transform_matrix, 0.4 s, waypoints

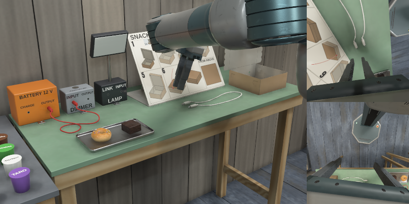R 362 -111 332, 0 0 -100, 0 100 0, 128. L 722 67 87, 1 31 -95, -100 7 1, 30. Base. Camera -399 702 522, 84 -40 -36, -43 -90 -2
right matrix: -1.000 0.000 -0.002 0.362 0.000 1.000 -0.001 -0.111 0.002 -0.001 -1.000 0.332; gripper: 0.128
left matrix: -0.071 -0.997 0.014 0.722 -0.948 0.072 0.311 0.067 -0.312 0.009 -0.950 0.087; gripper: 0.030
base: 0.000 0.000 0.000

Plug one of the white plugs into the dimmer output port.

right matrix: -1.000 0.000 -0.002 0.361 0.000 1.000 0.000 -0.111 0.002 0.000 -1.000 0.332
left matrix: 0.094 -0.995 -0.032 0.720 -0.946 -0.100 0.310 0.015 -0.311 0.001 -0.950 0.079
